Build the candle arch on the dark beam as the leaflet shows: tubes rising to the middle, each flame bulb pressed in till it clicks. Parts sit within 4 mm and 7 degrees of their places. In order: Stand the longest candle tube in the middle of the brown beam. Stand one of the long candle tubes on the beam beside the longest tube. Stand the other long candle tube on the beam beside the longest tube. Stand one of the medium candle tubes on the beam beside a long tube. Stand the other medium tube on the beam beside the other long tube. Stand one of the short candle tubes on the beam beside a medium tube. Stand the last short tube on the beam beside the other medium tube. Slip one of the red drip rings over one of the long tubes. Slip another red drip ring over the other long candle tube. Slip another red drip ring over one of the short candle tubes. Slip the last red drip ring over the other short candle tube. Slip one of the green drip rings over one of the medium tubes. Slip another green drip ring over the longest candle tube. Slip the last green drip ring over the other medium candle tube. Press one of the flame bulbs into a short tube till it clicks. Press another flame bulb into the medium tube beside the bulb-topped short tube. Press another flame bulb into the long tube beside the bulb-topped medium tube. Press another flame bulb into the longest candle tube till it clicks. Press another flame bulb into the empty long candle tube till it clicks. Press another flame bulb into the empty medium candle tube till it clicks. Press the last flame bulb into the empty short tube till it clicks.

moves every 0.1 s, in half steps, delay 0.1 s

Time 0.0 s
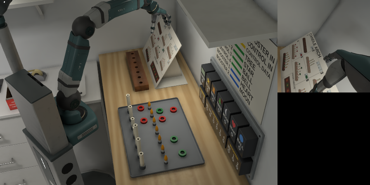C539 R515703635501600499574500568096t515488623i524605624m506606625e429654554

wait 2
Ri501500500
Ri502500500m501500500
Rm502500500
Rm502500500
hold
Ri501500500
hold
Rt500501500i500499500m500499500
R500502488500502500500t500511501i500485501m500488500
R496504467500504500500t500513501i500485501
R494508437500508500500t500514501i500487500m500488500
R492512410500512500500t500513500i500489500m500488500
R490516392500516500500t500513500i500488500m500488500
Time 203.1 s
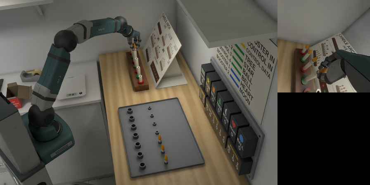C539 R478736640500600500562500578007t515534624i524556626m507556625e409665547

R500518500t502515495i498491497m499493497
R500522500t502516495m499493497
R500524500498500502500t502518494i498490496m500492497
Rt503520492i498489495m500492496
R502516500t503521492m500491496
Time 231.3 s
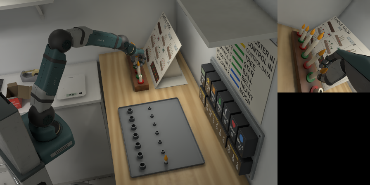C539 R482749615500600500571500570020t514529624i525567626m506562625e407658536

R500490500t501497500i500501499m500505500
R500472500i500502500
R500452498
R501442494
R505444478500504500500
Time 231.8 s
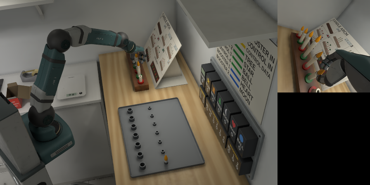C539 R482742615500600500571500570025t515527624i524567625m506567625e405656534

R510454453500508500500
R513468425500512500500
R518480403500516500500
R522492392500518500500
R522500388498520502500
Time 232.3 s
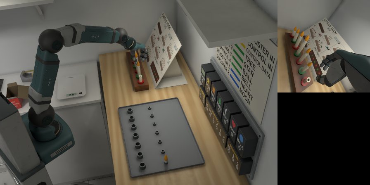C539 R485733598501600501578499562026t515527624i524567625m506567625e399651523

R522506386498520502500
R524508384498522500500
R524510384500522500500
R524514386500524500500
R524516386498524500500
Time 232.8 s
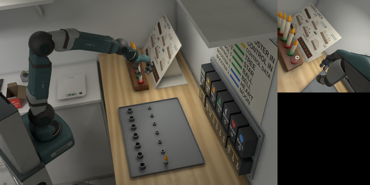C539 R490735569500600501589499546026t515527624i524567625m506567625e393648514

R524518384498524500500
R524518384498524500500
R523518384498524500500
R523520382498526500500
R525522382500526500500
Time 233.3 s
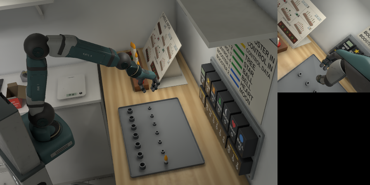C539 R495739541500600500597500526026t515527624i524567625m506567625e392647508

R522524384498526500500
R522524384498526500500
R522524384498524500500
R522526384498524500500
R522526384498524500500
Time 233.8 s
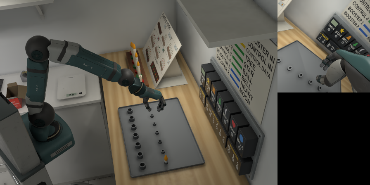C539 R501745512500600500600500503026t515527624i524567625m506567625e397648504

R521526384500524500500
R521528382500524500500
R521530384498524500500
R520532386498522500500
R520536390498520500500
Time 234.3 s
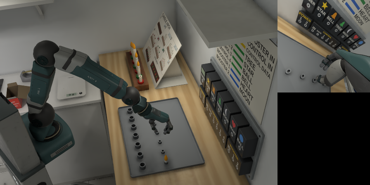C539 R507753481500600501598500480026t515527624i524567625m506567625e406651498

R516536405498516500500
R510534433498512500500
R505524462
R502512482
R501504494500502498500
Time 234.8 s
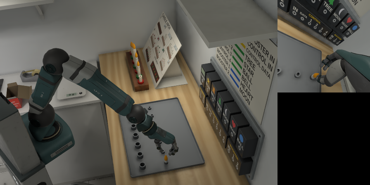C539 R509760467500600500596500471026t515527624i524567625m506567625e413655492

hold
R498500500500500500500
hold
R500502500
R500522498
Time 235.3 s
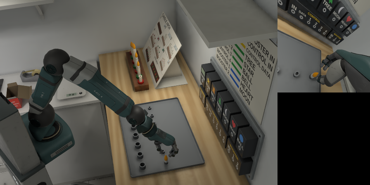C539 R509761467500600500596500470026t515527624i524567625m506567625e413655492

R500544498t500504500i500495500m500496500
R500556500
R500554500i500495500m500496500
R500534500t500503500i500495500m500496500
R500512500i500495500m500496500
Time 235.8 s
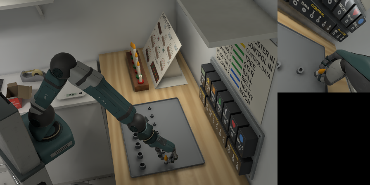C539 R509772466500600500596500470016t515531624i524561625m506563625e419659490

Rt500503501i500495500m500496501
Rm500496501
Rt501500500i500499500m501500500
Rm500501499
R500498500
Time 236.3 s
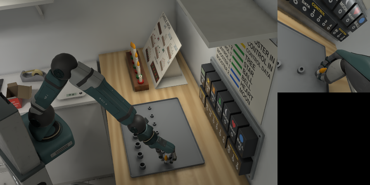C539 R509772466500600500596500470012t515531625i524558626m507559625e419659490

R500486500t500503499i499496499m500498499
R500472504m500497500
R495464526500496500500m500498500
R490464551500490500500t500503500i500498500
R486464577500484500500
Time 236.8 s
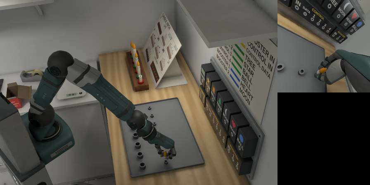C539 R508765471500600500596500474010t515532624i524557626m506557625e414656493

R484466597500480500500
R480470608500478500500
R480472612500478500500
R480474612502478502500
R480474612502476502500
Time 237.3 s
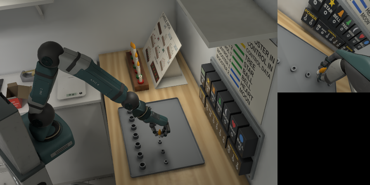C539 R503757498500600500600500493010t514532625i524557626m506557625e405651502

R481476617502476500500
R481478617502474500500
R479478616502474500500
R479480618502474500500
R479480618502474500500
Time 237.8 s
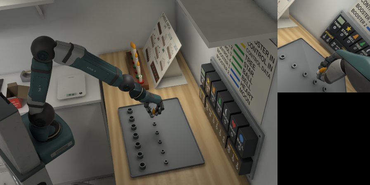C539 R498751529501600500598500518010t514532625i524557626m506557625e398649508

R479480618502474500500
R477480620502474502500
R477482620502474500500
R477484620502474500500
R479484618502476500500
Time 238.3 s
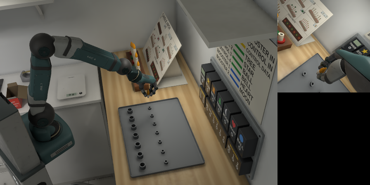C539 R493746555501600499593500538010t514532625i524557626m506557625e397649513

R477486618502476500500
R477488620502476500500
R477492620502478500500
R477494618502478500500
R478500616500480500500
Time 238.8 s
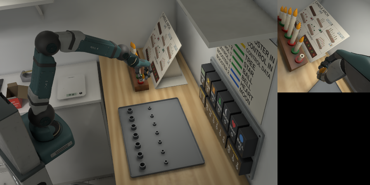C539 R488744584500600500583500556010t514532625i524557626m506557625e400651521

R478508608500482500500
R484516581502486500500
R488520549502492500500
R491514523
R497506510
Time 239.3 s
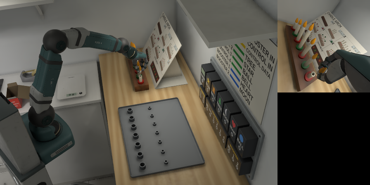C539 R484747602500600500576500565010t514532625i524557626m506557625e404655529

hold
hold
R500512500
R502522500
R502524502
